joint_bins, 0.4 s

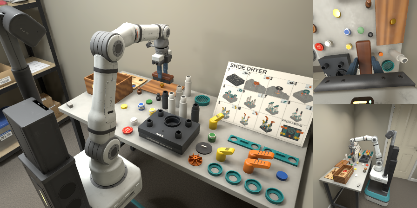R joints -9 12 91 0 76 95, 545 72 206, 1 -1 -100, 100 7 1, 39. Torso joints 305. Base. Camera -309 -631 752, 62 55 -55, 64 -77 -4

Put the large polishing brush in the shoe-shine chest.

76 130 132 128 123 180 63 128 128 128 128
